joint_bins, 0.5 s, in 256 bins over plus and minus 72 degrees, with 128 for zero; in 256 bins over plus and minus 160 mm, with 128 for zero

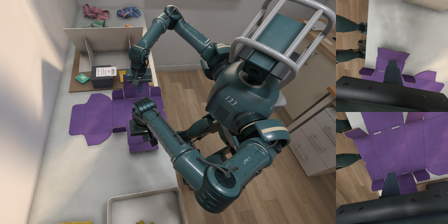R joints 118 41 -111 104 -70 84 -32, 446 -178 163, 0 0 -100, 100 -1 0, 0. L joints 115 27 -107 99 112 -82 -24, 445 89 160, -1 0 -100, 100 -1 -1, 0. Torso joints 333. Base. Camera 475 416 815, -18 -56 -81, -98 17 10

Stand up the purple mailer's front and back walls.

133 126 117 128 120 126 188 127 128 128 128 128 128 128 128 0 128 128 128 128
